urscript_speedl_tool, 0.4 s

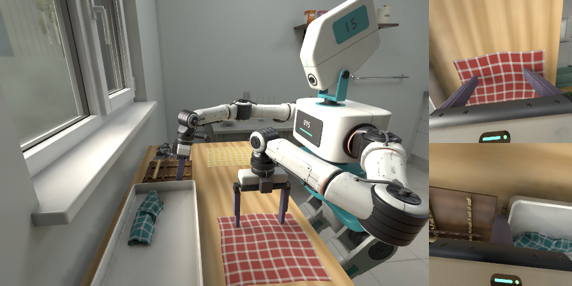R -150 457 797, -20 98 -9, 12 -7 -99, 0. L 130 461 572, 0 100 0, 100 0 10, 126. Base. Camera 485, -1 34 94, 100 1 0

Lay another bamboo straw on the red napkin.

speedl(in_tool([0.029, 0.001, -0.006, 0.00, 0.00, 0.00]), a=5) # right
rq_move(250) # right
speedl(in_tool([0.000, 0.000, 0.000, 0.00, 0.00, 0.00]), a=5) # left
rq_move(4) # left
set_base([0.000, 0.000, 0.000])
